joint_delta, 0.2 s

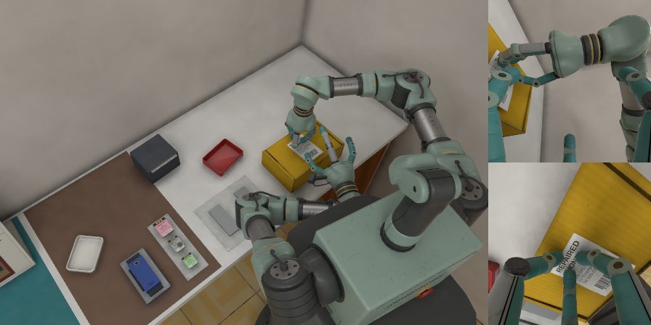R joints 87 28 -94 92 -125 101 21, 526 -129 95, 1 0 -100, -98 -22 -1, 20, tips 0 -18 146, 15 9 147, -15 9 147. L joints 53 -6 -104 119 15 -146 -24, 411 -147 205, 97 -24 4, 4 33 94, 133, tips 0 75 146, 65 -37 146, -65 -37 147. Torso joints 408. Base. Camera -135 411 1195, 50 -26 -83, -45 -89 0

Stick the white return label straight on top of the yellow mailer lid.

R495499497494500497496507t500495502i503500501m497502501 L464589500620432500443501t500500500i500500500m501500500 T499 B500500500
